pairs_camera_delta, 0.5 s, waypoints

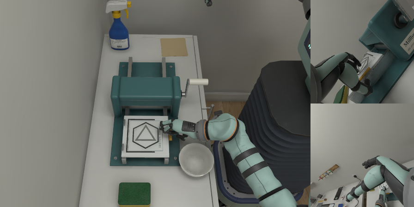R 166 -228 572, -10 89 -45, -97 1 24, 81, tips 13 -10 103, 18 89 104, 3 90 105. L 46 99 879, -44 43 79, 88 41 26, 27, tips 13 -11 92, 13 -66 92, 5 -37 62. Camera 840, 2 -56 -83

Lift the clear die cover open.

R: position x=+0 y=+0 z=+0 rotation rx=+0.0 ry=-0.1 rz=+0.0 | L: position x=-21 y=-9 z=+1 rotation rx=+0.3 ry=-0.2 rz=+1.0 grip=+2 thumb thumb_x=+0 thumb_y=+1 thumb_z=-1 index index_x=+0 index_y=-2 index_z=+0 middle middle_x=+0 middle_y=+0 middle_z=+1
